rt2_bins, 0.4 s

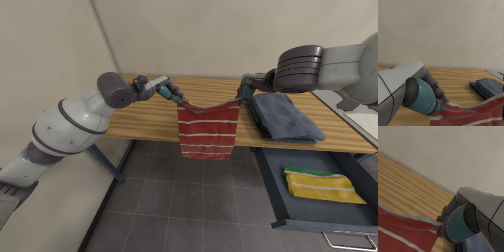R 704 -170 1024, 21 9 -97, 98 1 21, 0, tips 19 53 153, 32 63 155, 7 62 153. L 704 87 1019, 15 -71 -69, -98 -1 -21, 0, tips 18 -52 154, 29 -64 155, 5 -64 155. Base. Head 5 45. Camera 235 7 1329, 70 6 -71, 9 -100 0

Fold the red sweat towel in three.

0 134 129 122 128 128 128 255 128 128 128 128 128 128 128 128 128 134 128 123 128 128 128 255 128 128 128 128 128 128 128 128 128 128 128 128 128 128
